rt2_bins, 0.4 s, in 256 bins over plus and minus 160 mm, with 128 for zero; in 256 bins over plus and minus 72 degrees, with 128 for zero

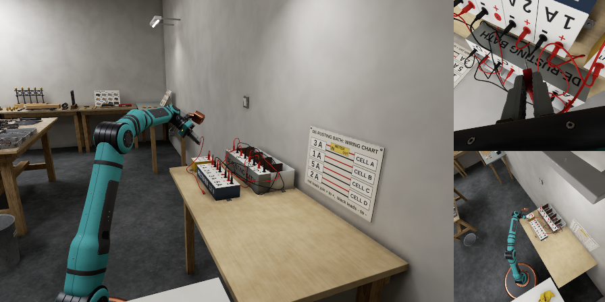R 755 497 222, 54 -48 -69, -6 80 -60, 10. Camera 77 -890 619, 51 81 -28, 85 -53 1

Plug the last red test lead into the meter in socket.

0 174 189 114 160 90 97 255
